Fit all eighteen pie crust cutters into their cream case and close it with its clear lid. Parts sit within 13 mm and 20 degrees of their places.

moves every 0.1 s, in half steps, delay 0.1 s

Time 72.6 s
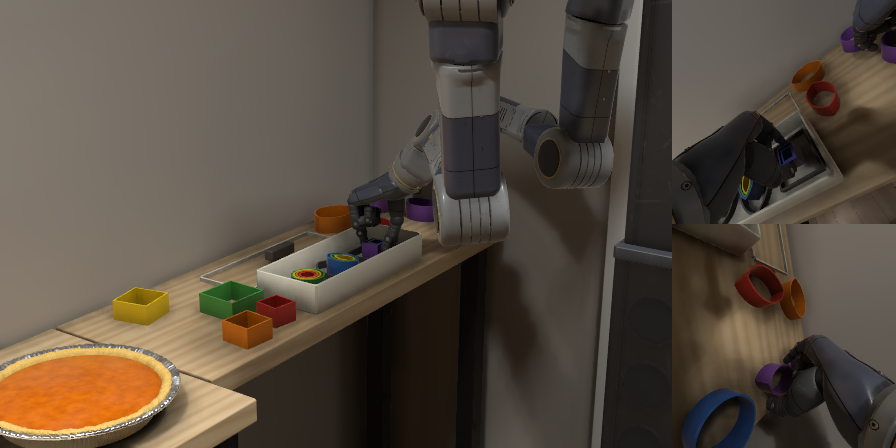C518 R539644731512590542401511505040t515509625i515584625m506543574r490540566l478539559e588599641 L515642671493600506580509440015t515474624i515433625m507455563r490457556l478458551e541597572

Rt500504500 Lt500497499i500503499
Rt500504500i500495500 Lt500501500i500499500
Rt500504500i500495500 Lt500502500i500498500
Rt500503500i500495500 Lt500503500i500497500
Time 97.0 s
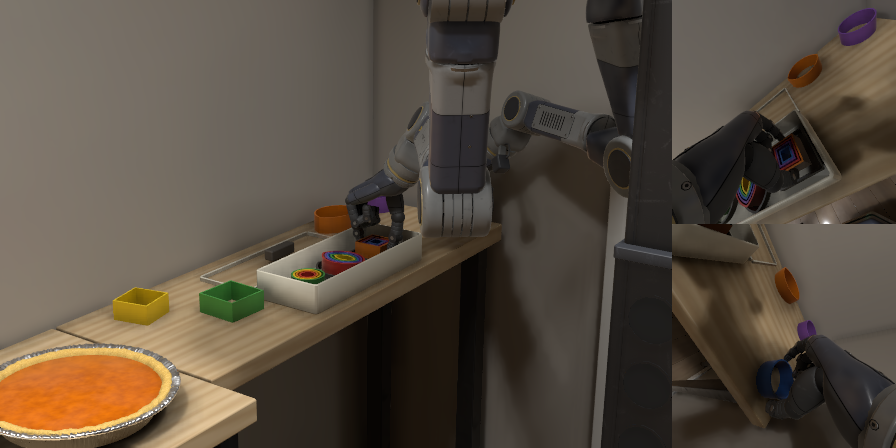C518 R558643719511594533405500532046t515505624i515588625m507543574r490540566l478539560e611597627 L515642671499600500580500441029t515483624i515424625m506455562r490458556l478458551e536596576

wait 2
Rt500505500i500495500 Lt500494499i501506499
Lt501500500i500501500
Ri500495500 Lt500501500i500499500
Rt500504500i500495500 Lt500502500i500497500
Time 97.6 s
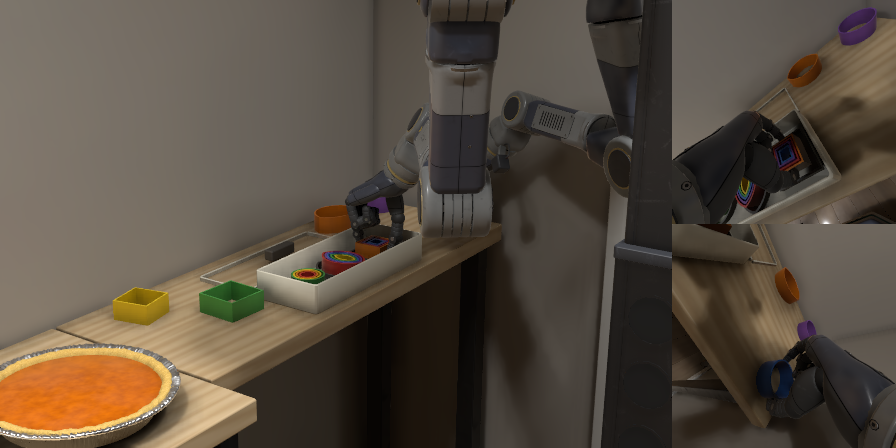C518 R558643719511594533405500532041t515508624i515585625m507543574r490540566l478539560e611597627 L515642671499600500580500441030t515484624i515424625m506455562r490458556l478458551e536596576

Rt500504500i500495500 Lt500503500i500496500
Rt500501500i500498500 Lt500506500i500494500m500501503r500501502l500501501
Rt501505500i501495500m500500499r500500499l501500499 Lt500504500m500501506r500501504l501502505
Rt501510499i501490499m500500497r500500497l501500497 Lm500500507l500501503
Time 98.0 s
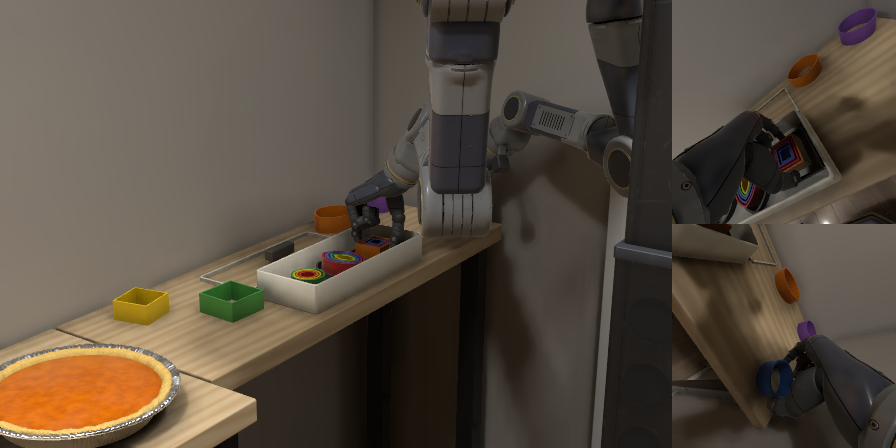C518 R558643719511594533405500532038t515510624i515582625m507543574r490540566l478539560e611597627 L515642671499600500580500441036t515488624i515419625m506455563r490458557l478458551e536596576

Rt501512499i501489499 Lm500500506r500501506l501501505
Rt501513499i501488499m500500497r500500497l501500497 Lm500500505l501501504
R500486497i501487499m500500497r500500497 L500488497m500501504r500501504
R500464497t500512499m500500497l500500498 L500468497r500500502l500500502
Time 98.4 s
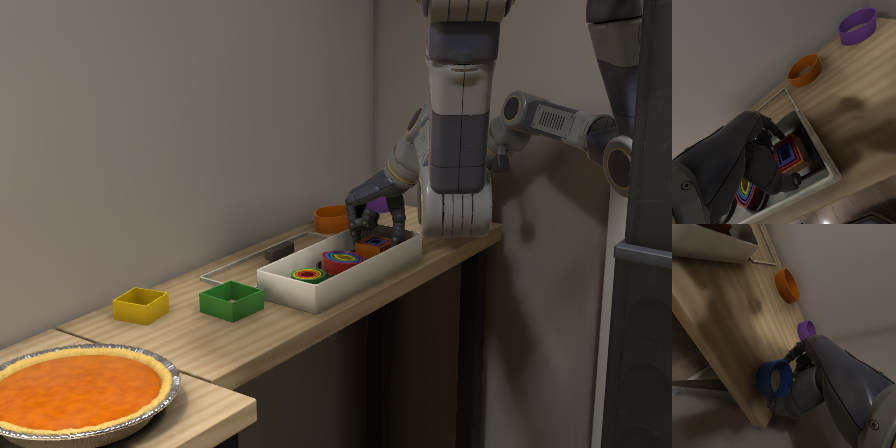C518 R558643719511594533405500532036t515511624i515581625m507543571r490540562l479540556e611597627 L515642671499600500580500441039t515490624i515416625m506456571r490460564l479460557e536596576

R500446497499500499500m500500497r500500497l500500498 L499456496
R499434496 L492456491m500500501r500500501l500500501
R487442482500498500500i501488499m500500497r500501497l500501498 L473468481501498499500
R469466460500494500500 L448486464503496497500
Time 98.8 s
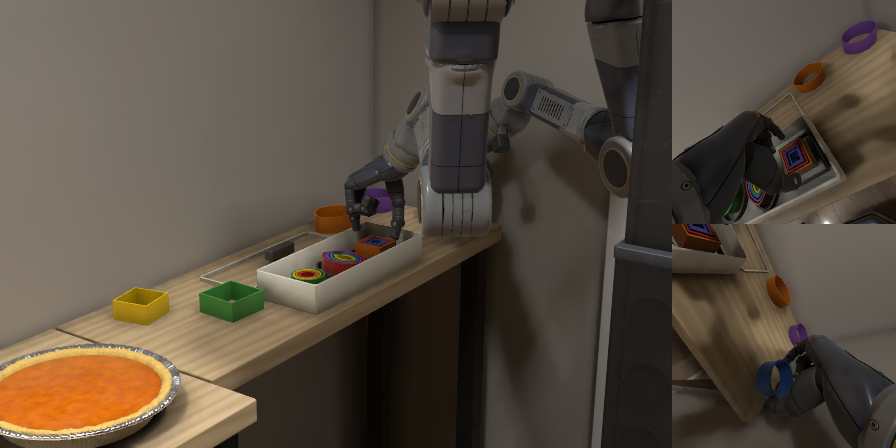C518 R558635719511594532405500532036t515511624i515581625m507543567r490540559l479540554e609598628 L515635671499600500580501441039t515490624i515416625m506457574r490460565l478460559e536596576

R452486440500494500500m500500497l500501498 L428498450504494496500
R440494425500494500500m500501498r499501499 L417498444504494496500
R434496416501494501500 L414498444503494497500
R434498416501492501500 L414500444504494499500
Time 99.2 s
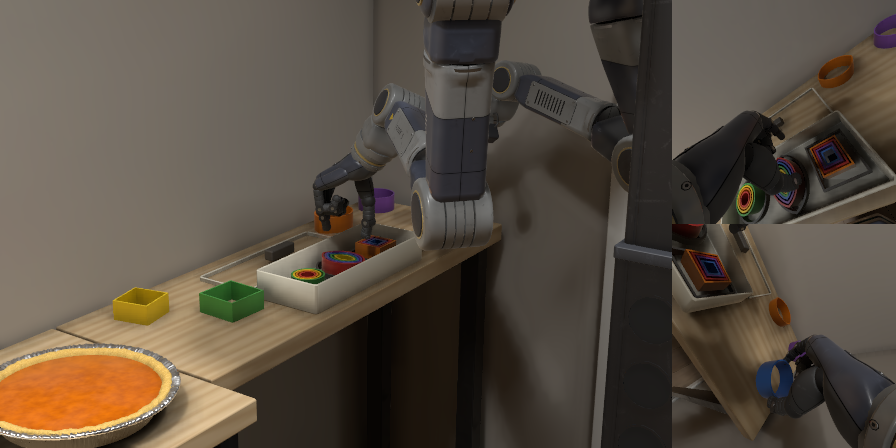C518 R548629707510594532404501529036t515511624i515581625m507544564r490541557l478541552e615596627 L500632662502600503583500444039t515490624i515416625m506457574r490460566l478461559e534598569

R434500416500492500500m500501499r500501499l500501499 L414500444504494499500
R433500418500494500500 L414500444504494499500
R433500418499494501500 L414500444504494499500
R433500418499492501500 L414500444504494499500
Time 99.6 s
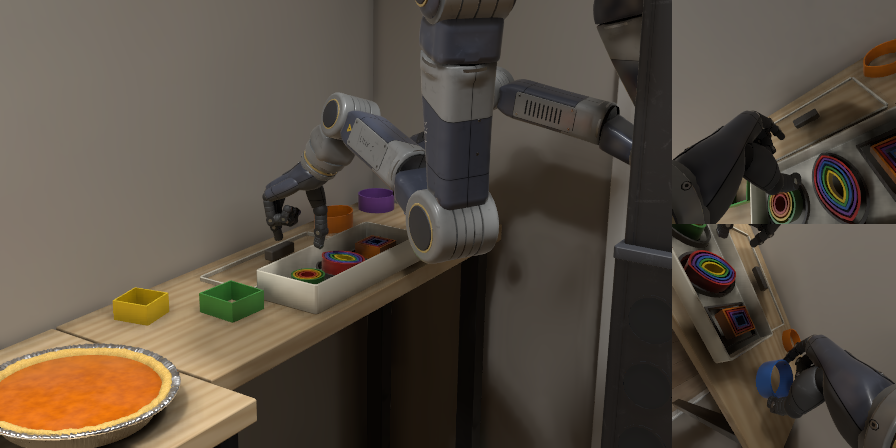C518 R534629689508594534403500524037t515511624i515581625m507545563r490542556l478542551e620595629 L481633650504600506585500447039t515490624i515416625m506457574r490460566l478461559e534599562

R434498416500492500500 L415498446504494499500
R435498418500494500500 L415498446503494497500
R434500419499494501500 L414498444503494497500
R433500418499492501500 L414498444504494499500
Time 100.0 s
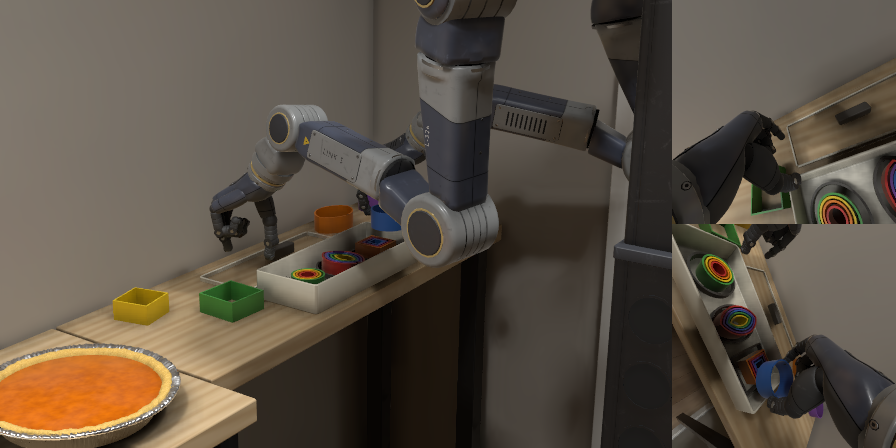C518 R519629671507594534402500518037t515511624i515581625m507545563r490542556l478542551e615597634 L462633638505599509587500451039t515490624i515416625m506457574r490460566l478461559e533599562

R434498416500492500500 L415500446504494499500
R435498418500494500500 L415500446504494499500
R435498418499494501500 L417498447504494499500
R435500418499492501500t502513499r500501500 L421498449504494499500e466490534
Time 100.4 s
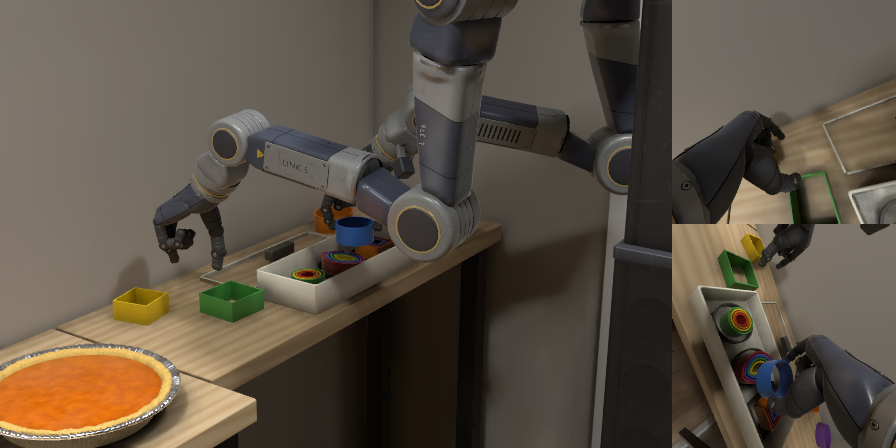C518 R504629653505594534401500513037t515511624i515581625m507545563r490542556l478542551e603599639 L443633626507599512589500455039t515490624i515416625m506457574r490460566l478461559e528598567

R440500425500492500500 L434502456504496499500
R448500436500494500500 L454510467503496500500
R464500452499496501500 L472514480501496501500
R479502470499496501500 L489516491
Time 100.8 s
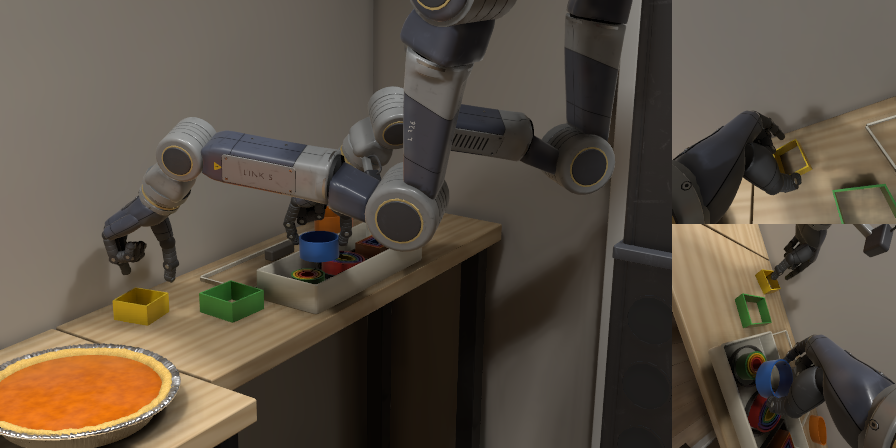C518 R491629637503594535400500508037t516511624i515581625m507545563r490543556l478542551e588599641 L429634616508599515591500458039t515490624i515416625m506457574r490460566l478461559e521596572

R493502487 L500512497
R501502496 L503506500
L504500501500500500500
hold
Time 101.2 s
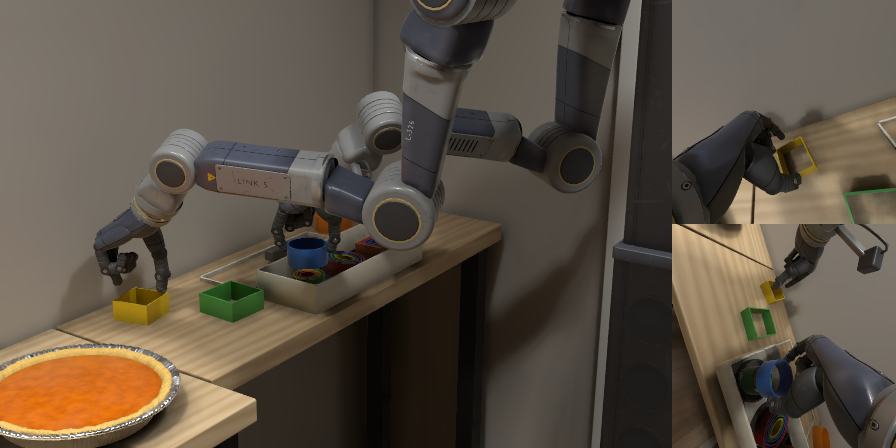C518 R488630632502594534400500507037t516511624i515581625m507545563r490543556l478542551e584599641 L427637615507599516591500459039t515490624i515416625m506457574r490460566l478461559e520596572

hold
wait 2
R504498501 L504498501
hold
R503500503t500512499 L504498501
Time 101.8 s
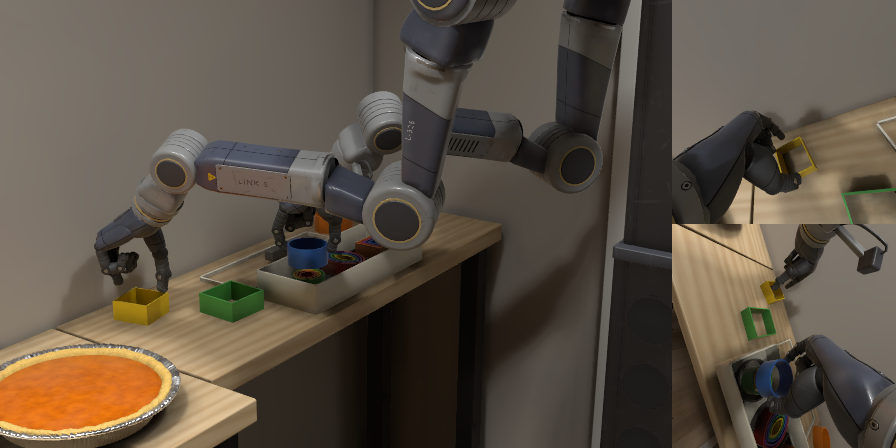C518 R488630633502594534400500507037t516511624i515581625m507545563r490543556l478542551e584599641 L427637615507598516591500459039t515490624i515416625m506457574r490460566l478461559e520596572

hold
hold
R503506500503500500500 L503500500t500503500i500496500
R503512500 L503502500
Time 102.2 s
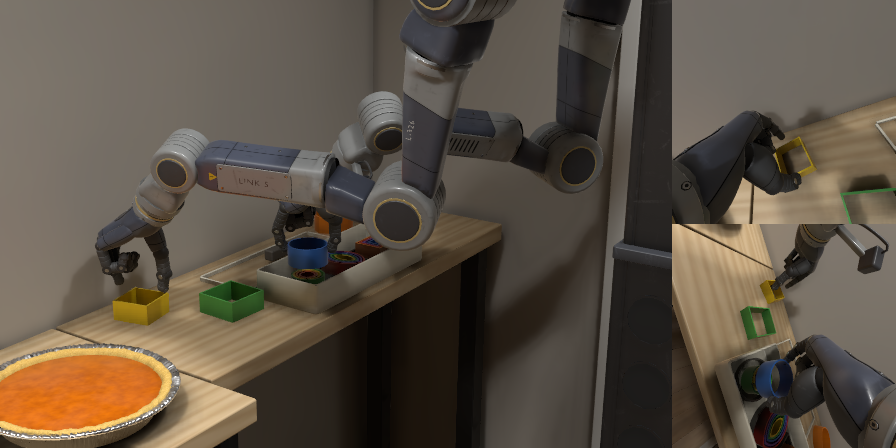C518 R488630633502594534400500507037t515511624i515581625m507545563r490543556l478542551e584599641 L427637615507598516591500459039t515490624i515416625m506457574r490460566l478461559e520596572

R503516500501500499500 L501504499t500503500
R503516500501500499500 L500506500
R503516500 L501506501
R503518500 L503508500
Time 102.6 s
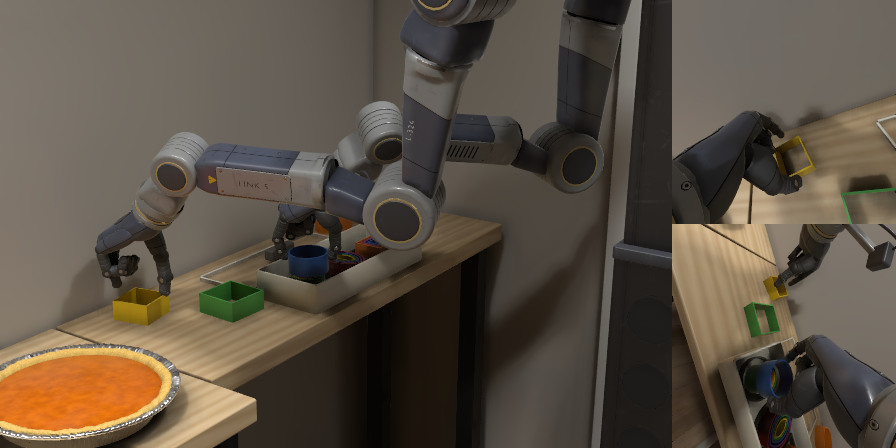C518 R488633633503593536400500507037t515511624i515581625m507545563r490543556l478542551e585599641 L427638615507598516591500459044t515493624i515413625m506457574r490460566l478461559e520596572

R501522499 L503516500
R501526499 L503522500
R501524499 L503520500
R503522500 L501512499
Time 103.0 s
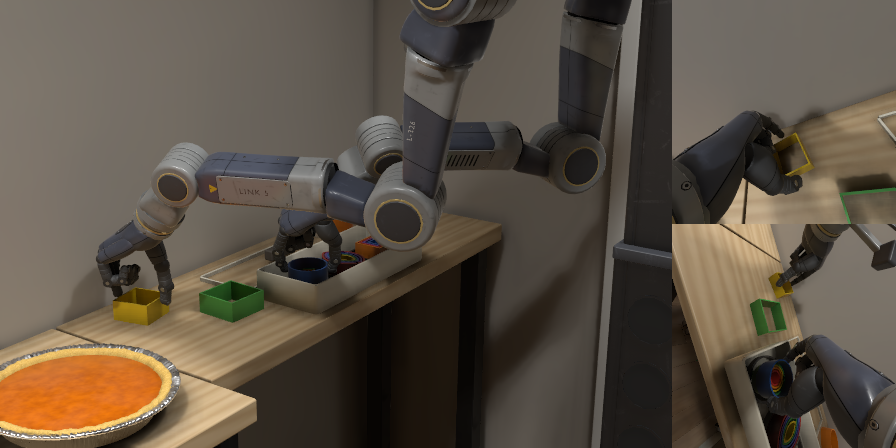C518 R488639633503593536400500507037t515511624i515581625m507545563r490543556l478542551e585599641 L427642615507598516591500459044t515494624i515413625m506457574r490460566l478461559e520596572

R501514499
R503508500 L503500500
hold
hold
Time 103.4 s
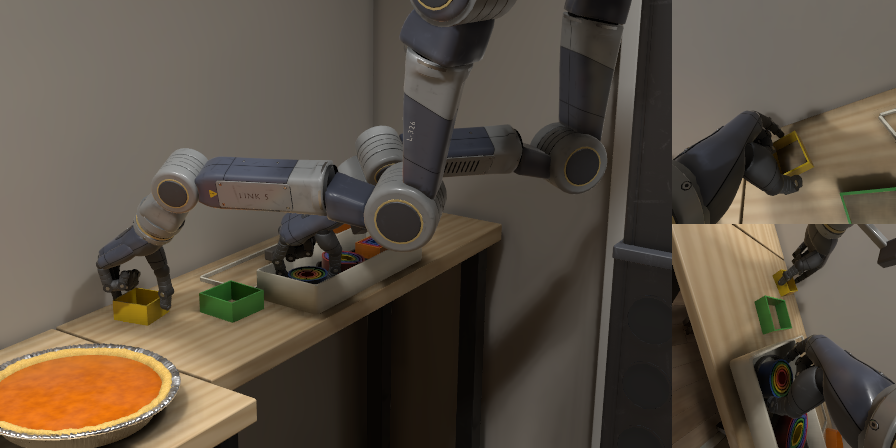C518 R488642633503593536400500507037t515511624i515581625m507545563r490543556l478542551e586599641 L427643615507598516591500459044t515494624i515413625m506457574r490460566l478461559e521596572

hold
Rt500506500i500494500 Lt500494500i501505500
Rt500501500i500499500
Rt500498500i500501500 Li500505500
Rt500497500i500503500 Lt500496500i500505500
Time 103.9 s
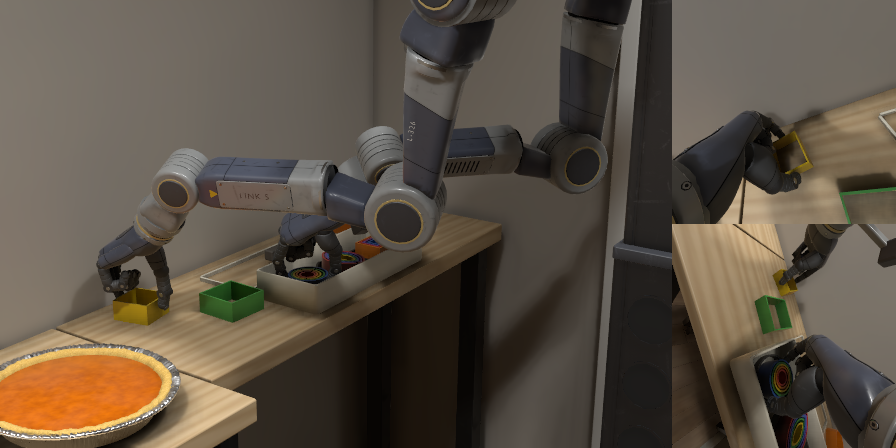C518 R488642633503593536400500507039t515510624i515582626m507545563r490543556l478542551e586599641 L427643615507598516591500459037t515489624i515417625m506457574r490460566l478461559e521596572

Rt500496500i500504500 Lt500501500i500501500
Rt500495500i500506500m500499503r500499502l500499501 Lt500496500i500504500m500500499r500500499
Rt500497500m500499507r500500504l501497503 Lt500491499i500509499m500500497r500500497l501500497
Rm500498507r500499504l500499504 Lt501488499i501511499
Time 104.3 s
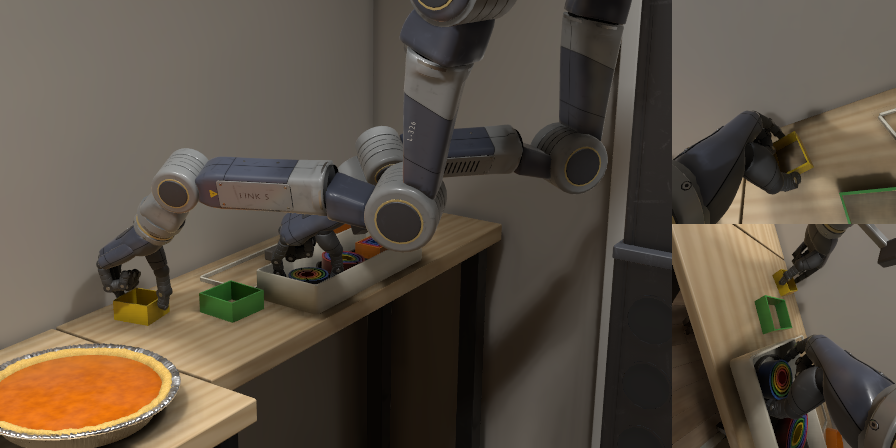C518 R488642633503593536400500507046t515505624i515588626m507544564r490542557l478541551e586599641 L427643615507598516591500459036t515488624i515418625m506457574r490460565l478461559e521596572

R501488499m500500506r500497504l500499503 L503486500m500500497r500500497
R501470499m500500505r500498504l501499505 L503464500t500487499i501512499m500500497r500500497l501500498
R503458503r500499505 L503446500m500500497l501500498
R507458513l501500504 L504434501m500500497r500500497l500500498
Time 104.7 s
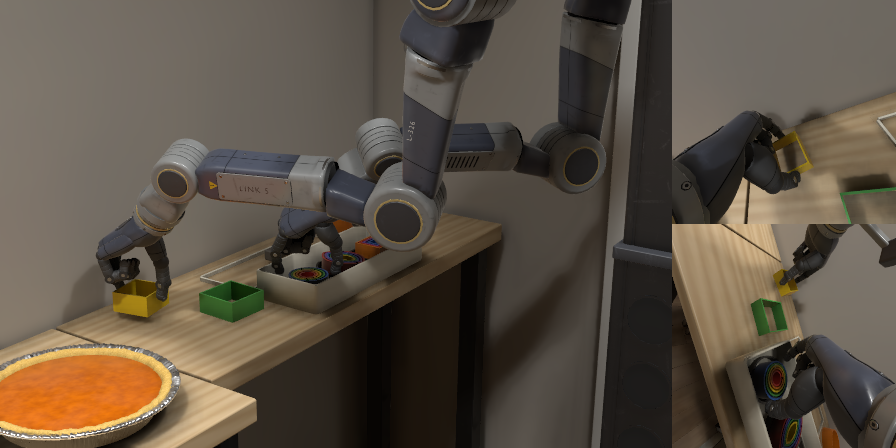C518 R488638633502593536400500507047t515504624i515589626m507543573r490540563l479539557e586599641 L427638615507598516591500459034t515487624i515419625m506456570r490460562l479461556e521596572

R513470535503500500500 L515442510t501488499m500500497l500500498
R519486562r500500501 L535466521500502500500m500500497r500499497l500500498
R526496584503500500500 L556486531500504500500
R531500596503500500500m500500501 L572494541500506500500m500500497r500499498l500499498
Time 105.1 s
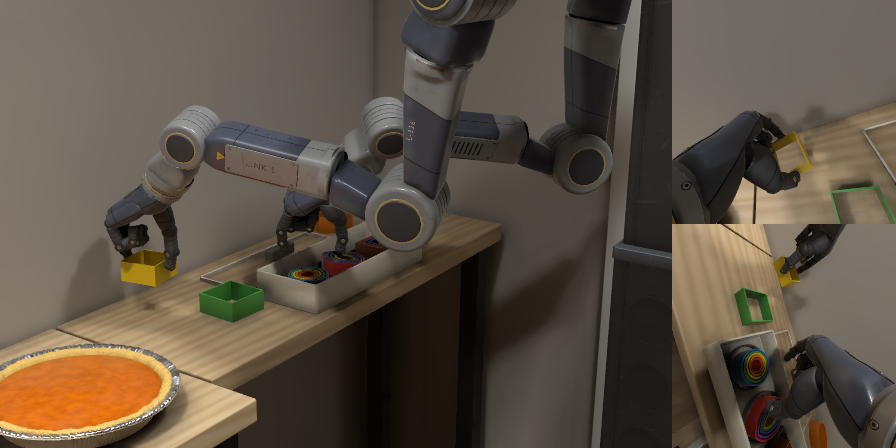C518 R490632643502593537400500506047t515504624i515589626m507543574r490540566l479539560e588599641 L432629619507598516591500458034t515487624i515419625m506456566r490460558l479460553e521596572

R532500601506500500500 L579498546499506499500
R531500599506500500500 L579500546500506500500
R531500599 L578500547500506500500m500499499r500499499l500499499
R531498599503500500500 L578500547
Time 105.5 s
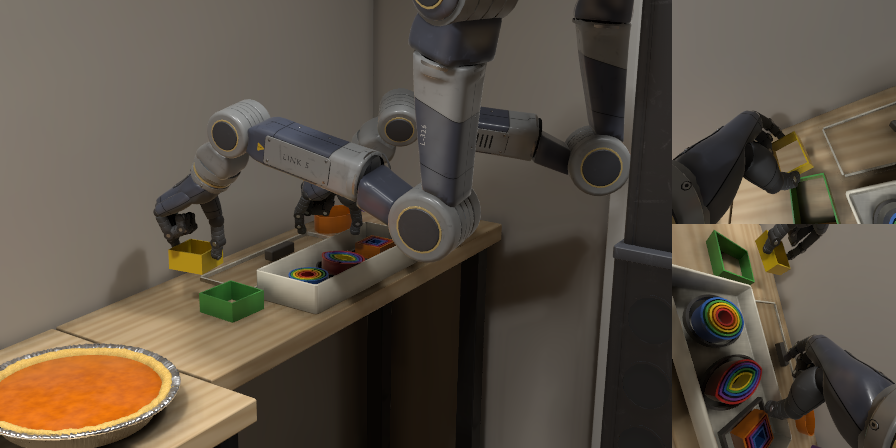C518 R496633662503592540400500506047t515504624i515589626m507543574r490540566l479539560e596600640 L446629627507599515589500455034t515487624i515419625m507456563r490459557l478460552e529599567

R531498599506500500500 L577498547501504499500
R529498598506500500500 L579498546501506499500r499498499l500499500
R529500598506500500500 L578498544500506500500
R529500598 L576500546500506500500
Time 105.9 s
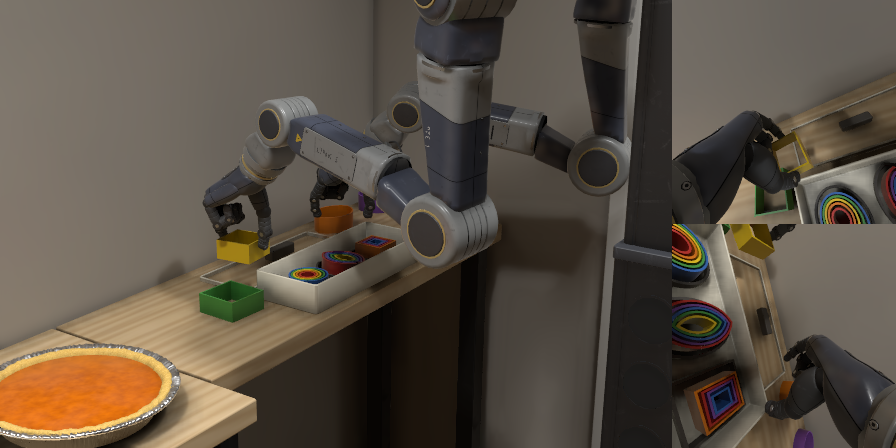C518 R502632687503591542400500506047t515504624i515589626m507543575r490540566l479539560e598600639 L465628639509598515587500451035t515487624i515419625m506455563r490457556l478458551e533599562

R532500598504500499500 L577500547500506500500
R531498599504500499500 L579498546500506500500
R529498598506500500500 L578498544501506499500
R531498596 L576500546501506499500
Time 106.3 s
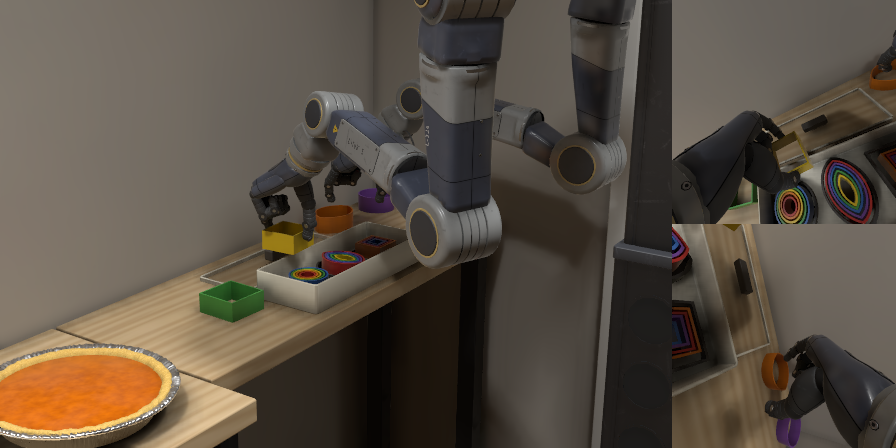C518 R508632709503589545400500506047t515504624i515589626m507543575r490540566l479539560e594600640 L482628650509599515585500447035t515487624i515419625m506455563r489457556l478458551e534600560

R531500596504500499500 L576500546500506500500
R529498598506500500500 L578498544
R529498595e462490538 L578498544500504500500
R529498589504500499500 L576498546500506500500
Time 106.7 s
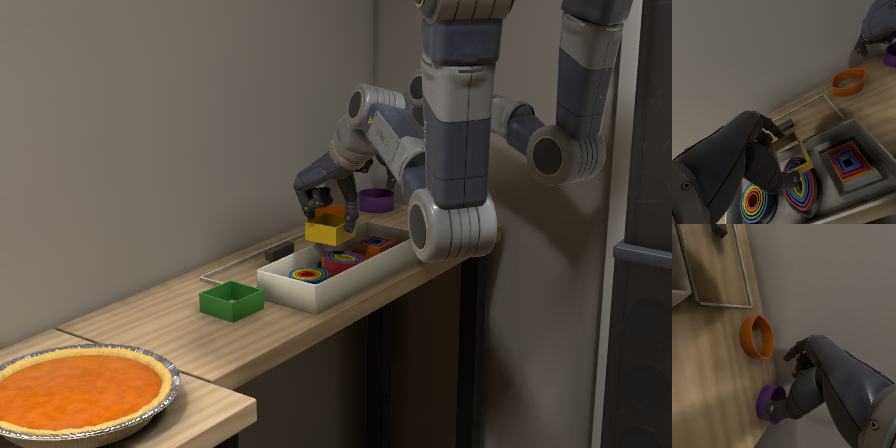C518 R514633731503588547400500506047t515504624i515589626m507543575r490540566l479539560e587599647 L499629661509598515583500445035t515487624i515419625m506455563r489457556l478458551e534599563

R522502574504500499500 L572500541500506500500
R518510555 L562500534501506499500e511496528
R511516531503500500500 L544502524
R506516511 L527504513500502500500
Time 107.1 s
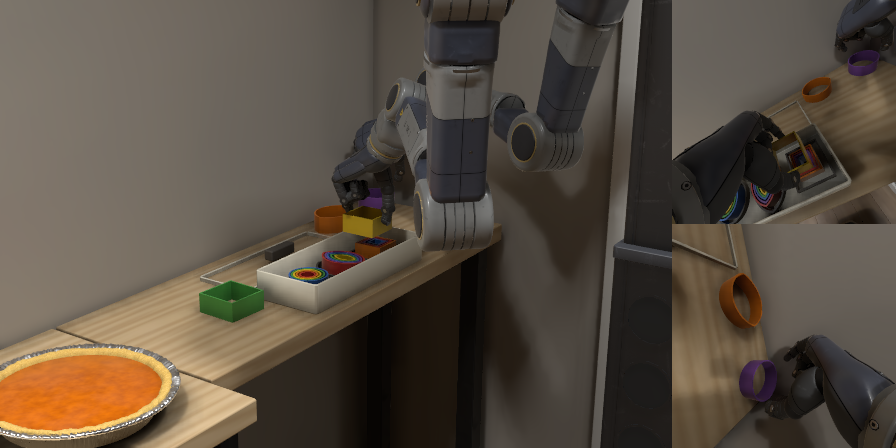C518 R519634747503587549400500506047t515504624i515589626m507543575r490540566l479539560e580596655 L513629670510598514581500441035t515487624i515419625m506455563r489457556l478458551e535598569

R501512501 L513502504500502500500
hold
hold
L500500497
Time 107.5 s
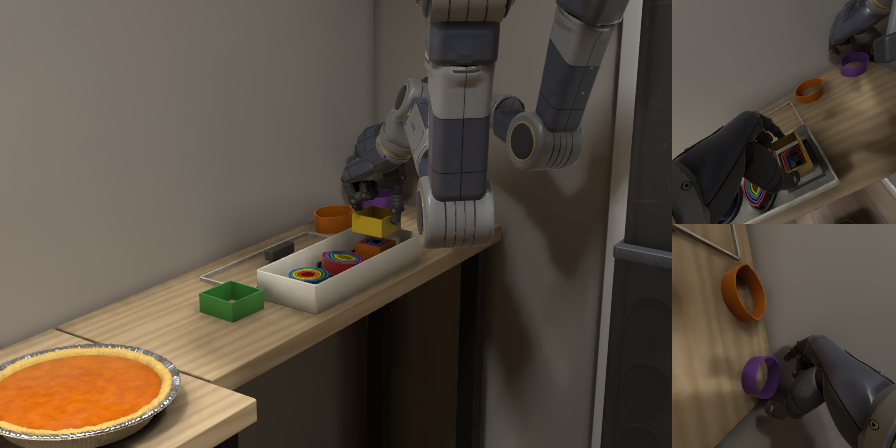C518 R519637748503587550400500506047t515504624i515589626m507543575r490540566l479539560e580596656 L515629671511598514580500440035t515487624i515419625m506455563r489457556l478458551e535598571

hold
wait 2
R499498493 L497500494
hold
hold
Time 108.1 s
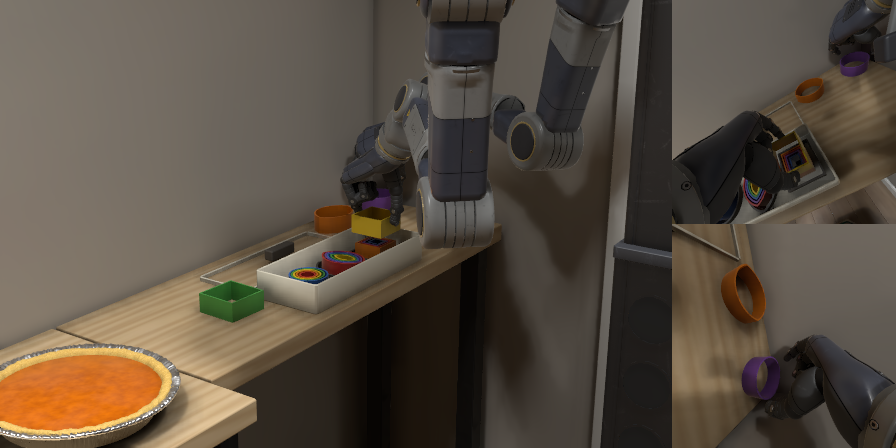C518 R519637747503587549400500506047t515504624i515589626m507543575r490540566l479539560e580596656 L515630671511598514580500440035t515487624i515419625m506455563r489457556l478458551e535598571

hold
Rt500496500i500504500 L501506499499500501500
R500502497 L501512499497500503500
R500504497 L501514499
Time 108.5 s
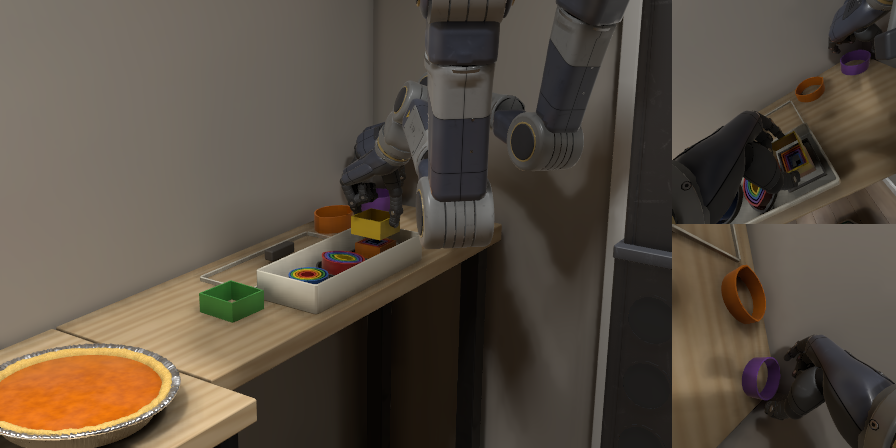C518 R519637747503587550400500506050t515502624i515591626m507543575r490540566l479539560e580596656 L515631671510599513580500440035t515487624i515419625m506455563r489457556l478458551e535598571

R501506496i500501500 L500516497499500501500
R501506496 L500518497
R500508497 L500516497
R500516497 L500520497
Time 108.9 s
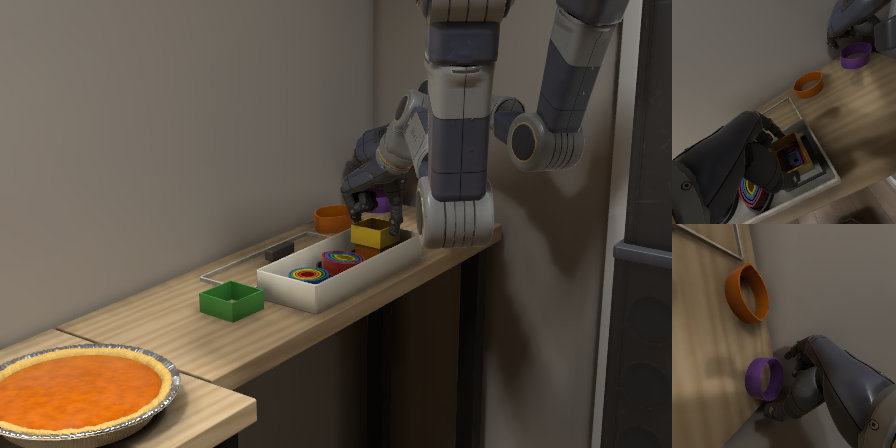C518 R519639747503587549400500506053t515501624i515593626m507543575r490540566l479539560e580596656 L515635671509599512580500440035t515487624i515419625m506455563r489457556l478458551e535598571

R500522497 L501526499
R501520496 L501526499
R501512499501500501500 L501522496
L500514497
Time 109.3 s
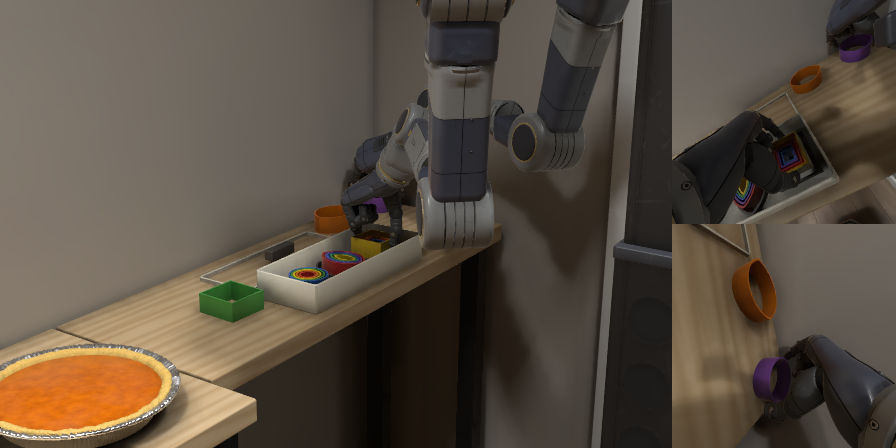C518 R519643747503587550400500506053t515501624i515593626m507543575r490540566l479539560e581596656 L515640671509599512580500440035t515487624i515419625m506455563r489457556l478458551e535598570

L500508497
hold
R500498497
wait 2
Rt500505500i500496500 Lt500494500i500506500
Lt501500500i500501500
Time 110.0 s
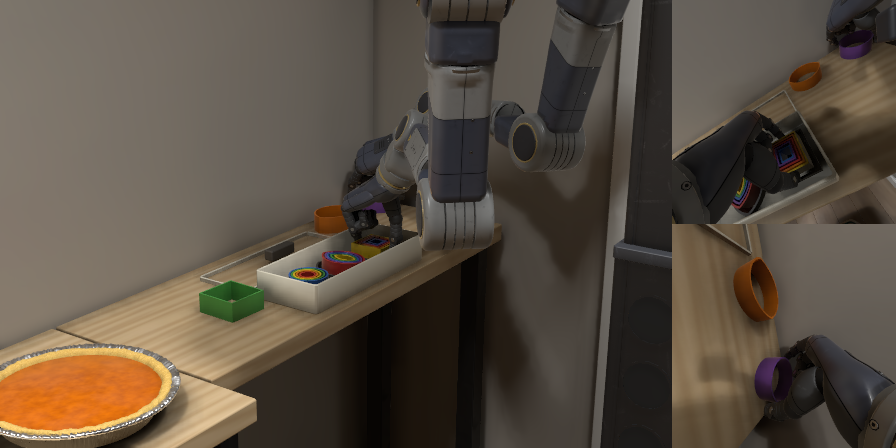C518 R519644747503587550400500506052t515501624i515593626m507543575r490540566l479539560e581596656 L515642671509599512580500440035t515487624i515419625m506455563r489457556l478458551e535598570

Rt500505500i500496500 Lt500502500i500499500
Rt500505500i500496500 Lt500503500i500497500
Rt500505500i500496500 Lt499503500i500496500
Rt500502500i500498500 Lt500505500i500495500m500501503r500501502l500501501
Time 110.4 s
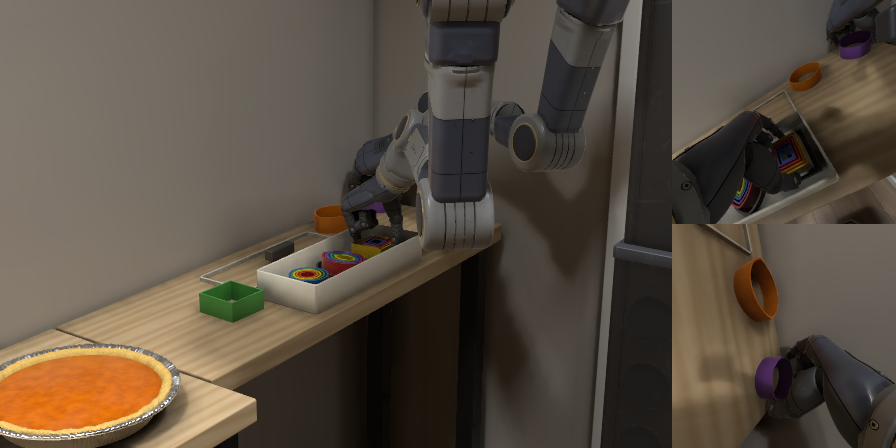C518 R519644747503587550400500506045t515506624i515588625m507543575r490540566l479539560e581596656 L515642671509599512580500440039t515490624i515416625m506455563r489457556l478458551e535598570

Rt500506500i500494500m500500498r500500498l500500499 Lm500501506r501504504l501502504
Rt500511500i501489500m500500497r500500497l500500497 Lt500502500m500500506r500501505l500501503
R500486497t500512500i501489500m500500497r500500497 L501488499m500500506r500501503l501501505
R500464497t500513500i501487500m500500497r500500497l501500497 L501468499m500500505r500499504
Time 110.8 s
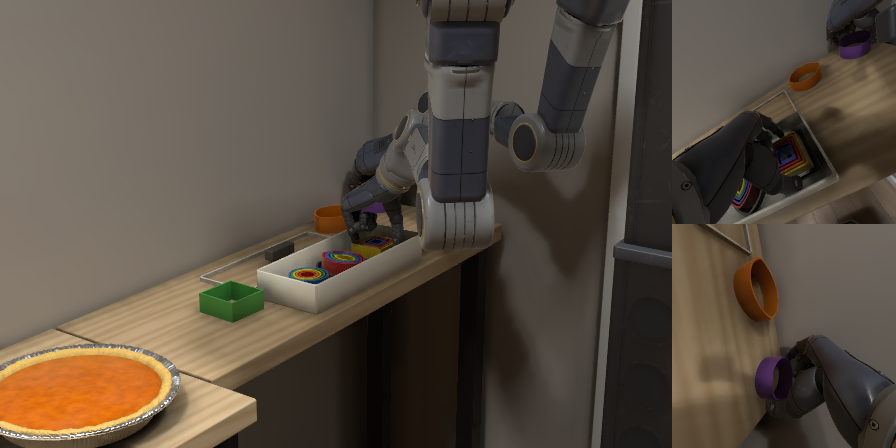C518 R519643747503587550400500506043t515507624i515587625m507543572r490540564l479539558e581596656 L515642671509599512580500440045t515494624i515412625m506456569r490459560l478459554e535598570

R500444494m500500497r500500497 L497456494m500500504l500500503
R500434494m500500497r500500497l501501498 L490458487501500499500r500499503l500500502
R496442479m500500497r500500497l500500498 L472470472504500496500r500500502
R488464453500498500500 L449486452509502494500m500500501
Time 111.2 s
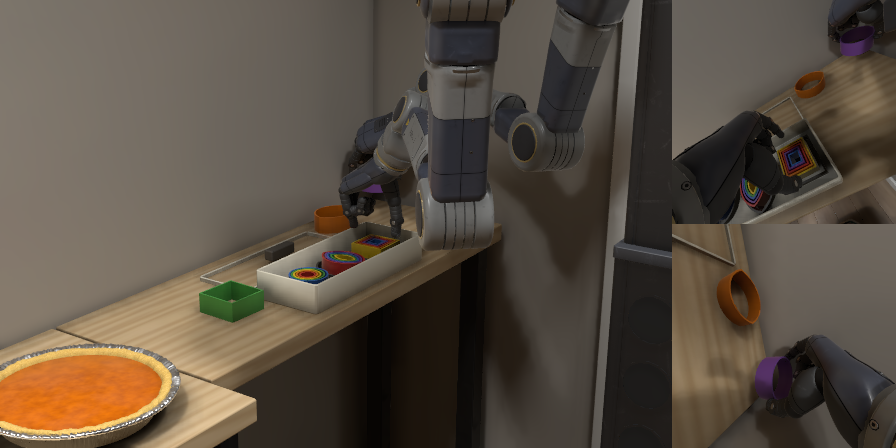C518 R519632746503587550400499506043t515507625i515587625m507544568r490540560l479540555e581596656 L514633670510599513580500440045t515494624i515412625m506456573r490459564l478460558e535598570

R481486426m500500497r500501497l500500498 L431498433510502493500r500501501l501501501
R475494409500498500500 L423500425511502492500r500501501
R472498401500496500500m500500497l500501498 L420498422510502493500
R474498399 L418500423510502493500
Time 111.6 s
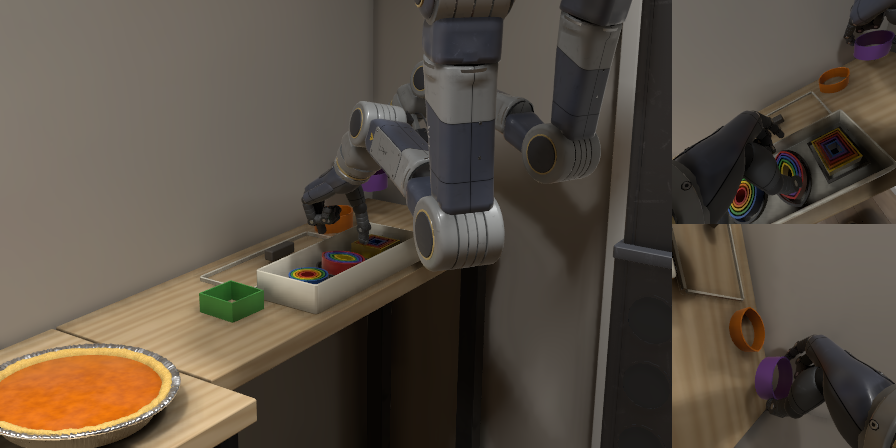C518 R514629730502587550400500505043t515507625i515587625m507544565r490541557l479540552e585598648 L499633656516597520579500439045t515494624i515412625m506456574r490460566l479461560e535600557

R474500402500498500500t501512500m500501498r499501499l500501499 L420500425509500492500
R474500402500496500500 L420500425509500492500
R472500401 L418500426510502493500
R472500401500498500500i500488500m500501500r500502499l500501499 L420500425510502493500
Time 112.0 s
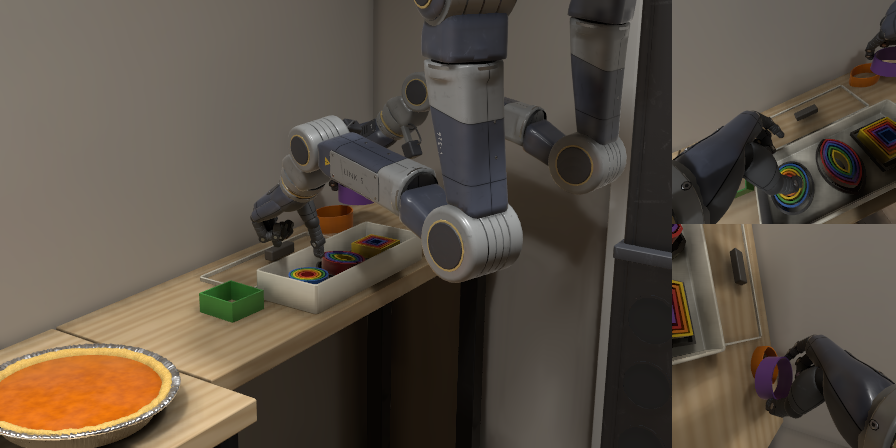C518 R508629708501586550400500502044t515507625i515587625m507545563r490542556l478541551e593600640 L481632639521594527579500439045t515494624i515412625m506456574r490460566l479461560e538600549

R474500399500496500500 L423502425510502493500
R474498399 L425500430510502493500
R474498402500498500500 L438502443510502493500
R474500402500496500500 L455510457507502493500
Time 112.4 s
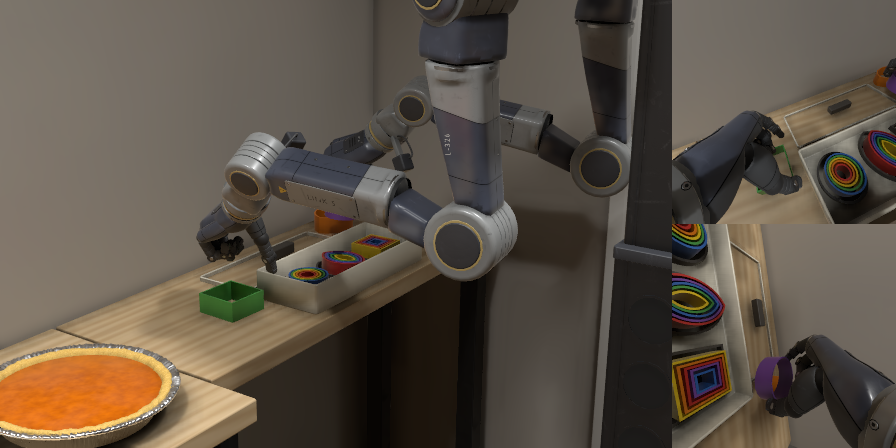C518 R502628686500586551400500500044t515507625i515587625m507545563r490543556l478542550e599600638 L464633624527590534578500438045t515494624i515412625m506456574r490460566l479461560e538600553

R475500401 L472518472504502496500
R475500401497498500500 L487520487
R474500402497496500500 L499514496
R474500402 L503506500
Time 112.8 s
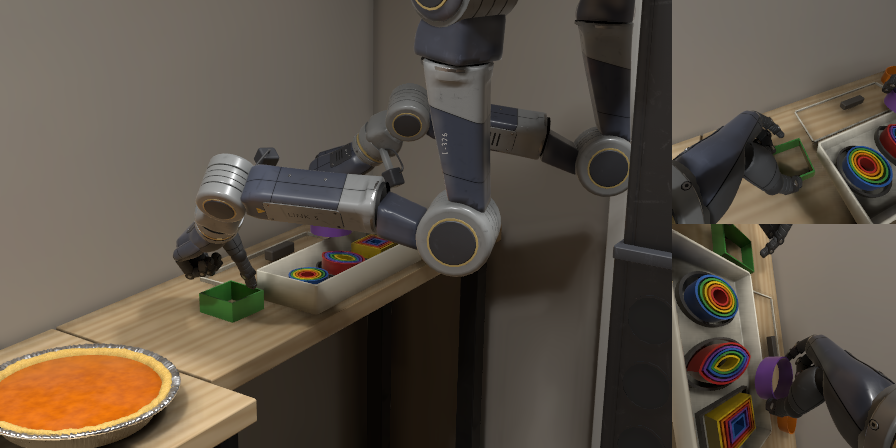C518 R497629665499587550400500498044t516507625i515587625m507545563r490543556l478542550e599600639 L459636619530588536577500437045t515494624i515412625m506456574r490460566l479461560e536600558

R475498401500498500500
R475498401500496500500
R475500409
R479500422
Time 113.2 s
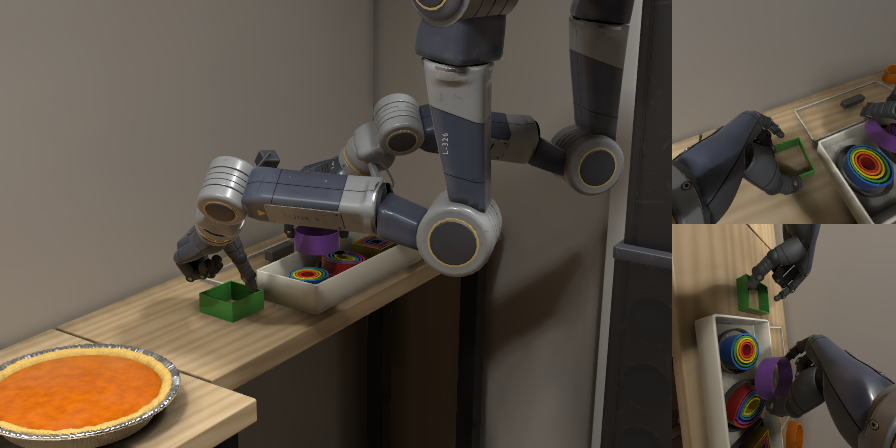C518 R491629643497586550400500495044t516507625i515587625m507545563r490543556l478542550e592600641 L459637619530588536577500437045t515494624i515412625m506456574r490460566l479461560e536600558

R486502443499498501500
R493504465
R497504483500498500500
R500500494
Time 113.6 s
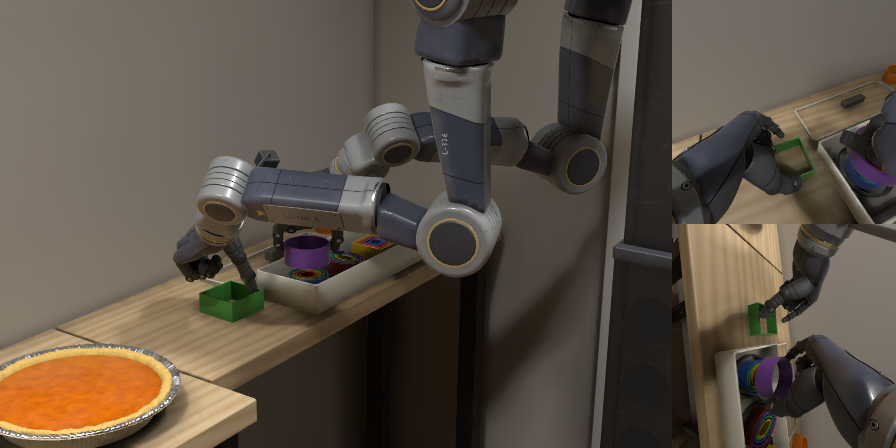C518 R488630632497587550400500494044t516507625i515587625m507545563r490543556l478542550e586599641 L459637619530588536577500437045t515494624i515412625m506456574r490460566l479461560e536600557

hold
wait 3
R506500503 L503498503
hold
hold
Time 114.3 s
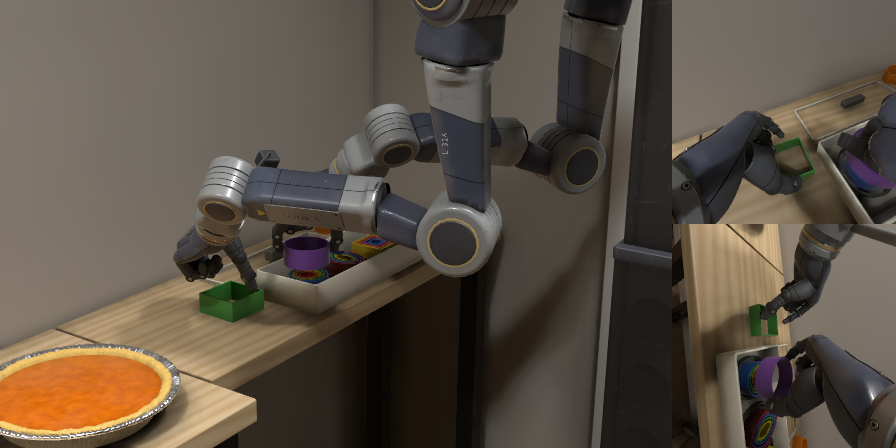C518 R488630632497586550400500494044t516507625i515587625m507545563r490543556l478542550e585599641 L459637619530588536577500437045t515494624i515412625m506456574r490460566l479461560e536600558

Rt499512499 L503498500
hold
R501500501
R503506500
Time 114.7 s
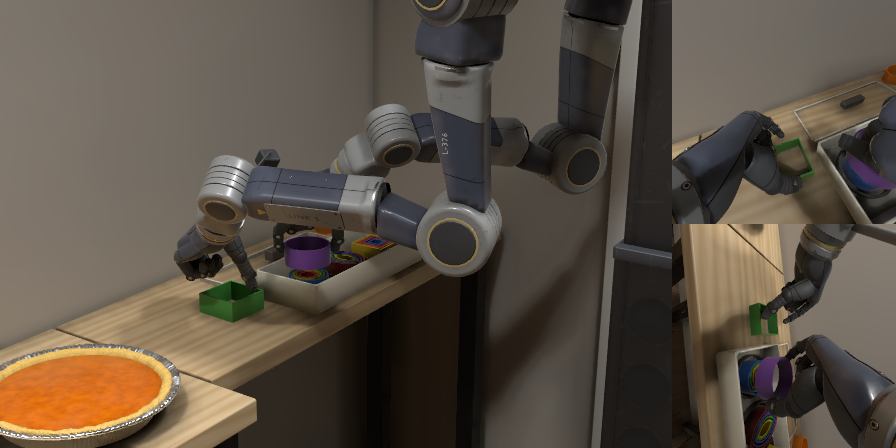C518 R488630632497586550400500494044t515508624i515587625m507545563r490543556l478542550e586599641 L459637619530588536577500437045t515494624i515412625m506456574r490460566l479461560e536600558

R503514500501500499500
R503516500
R503516500
R503518500
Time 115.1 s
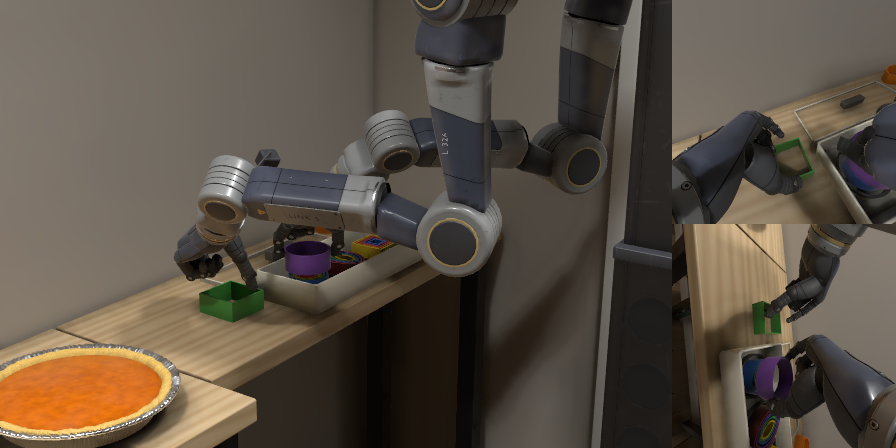C518 R488632633497586551400501494044t514508624i515587625m507545563r490543556l478542550e586599641 L459637619530588536577500437045t515494624i515412625m506456574r490460566l479461560e536600558

R503518500499500501500
R503518500490500507500
R503518503482500513500
R504512504487500510500
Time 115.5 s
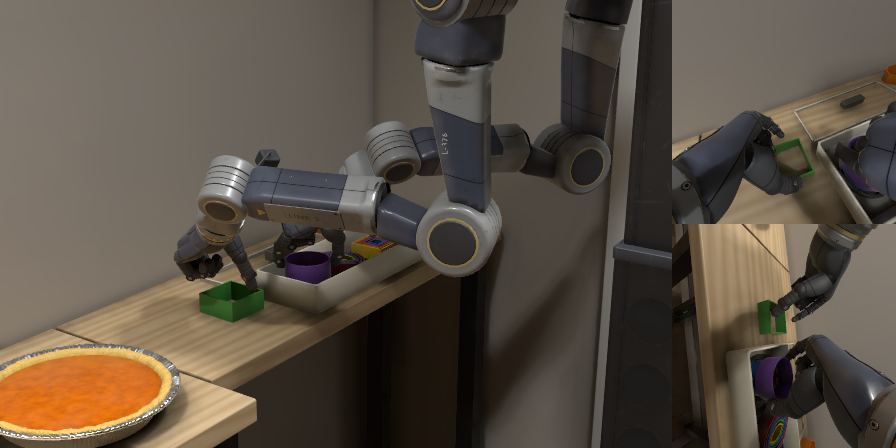C518 R488637632496588548400498494044t514508624i515587625m507545563r490543556l478542550e588599641 L459637619530588536577500437045t515494624i515412625m506456574r490460566l479461560e536600557

R504506501496500504500
R503502503t501512500i501487500
R504502504
R503506503503500497500
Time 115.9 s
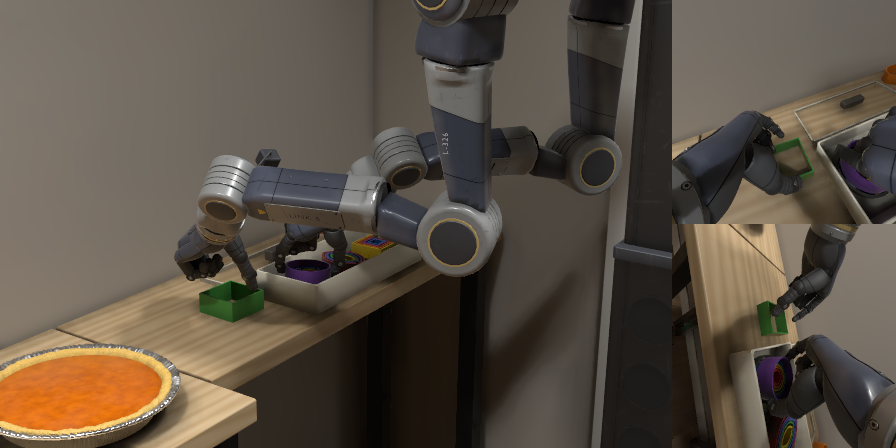C518 R488639633492590543400494494044t514508624i515587625m507545563r490543556l478542550e591600641 L459637619530588536577500437045t515494624i515412625m506456574r490460566l479461560e536600558

R501512499507500496500
R500516494511500492500
R499514493513500490500
R499506496510500493500
